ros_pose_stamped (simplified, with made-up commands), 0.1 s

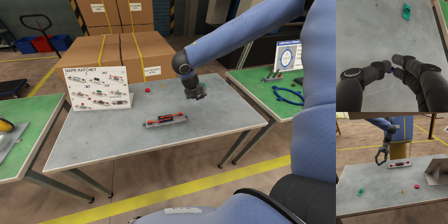R 713 -348 116, 44 -45 -78, -22 -89 39, 1, tips 0 -13 176, 15 8 177, -15 12 178. Base. Camera 135 -24 620, 68 -15 -72, -22 -98 0
pose: {position: {x: 0.7135, y: -0.3477, z: 0.1157}, orientation: {x: 0.941, y: -0.057, z: 0.246, w: 0.225}}
gripper: {position: 0.0005}
thumb: {thumb_x: 0.0000, thumb_y: -0.0126, thumb_z: 0.1763}
index: {index_x: 0.0152, index_y: 0.0084, index_z: 0.1769}
middle: {middle_x: -0.0152, middle_y: 0.0125, middle_z: 0.1782}
base: {forward: 0.0000, left: 0.0000, turn_left: 0.000}

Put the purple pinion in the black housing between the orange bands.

pose: {position: {x: 0.6981, y: -0.2943, z: 0.1152}, orientation: {x: 0.943, y: -0.048, z: 0.243, w: 0.222}}
gripper: {position: 0.0000}
thumb: {thumb_x: 0.0000, thumb_y: -0.0096, thumb_z: 0.1745}
index: {index_x: 0.0152, index_y: 0.0082, index_z: 0.1768}
middle: {middle_x: -0.0152, middle_y: 0.0077, middle_z: 0.1764}
